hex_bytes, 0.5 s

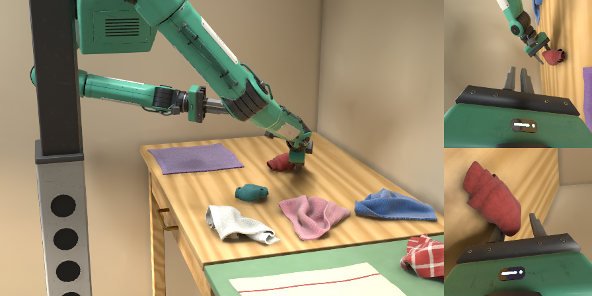R 256 666 2031, 16 63 76, 14 -77 62, 50. L 14 497 2016, 97 9 -21, -4 96 27, 12. Base. Camera 846, 0 30 95, 100 0 0

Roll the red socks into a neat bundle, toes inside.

6CA7E66AB8EB7EF8D48AF800800800800800800E37800800800
